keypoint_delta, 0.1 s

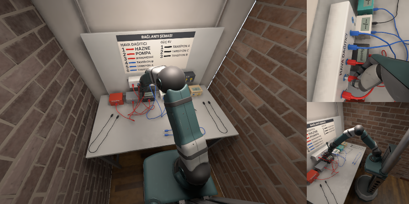R -124 611 691, -68 43 59, 55 83 3, 3, tips 15 33 124, 16 56 126, 7 45 63. Base. Head -7 50. Camera 811, 0 77 64, 100 0 0

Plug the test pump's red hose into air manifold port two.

R497498504504509498499501497t502523492i504477490m500500500 B500500500
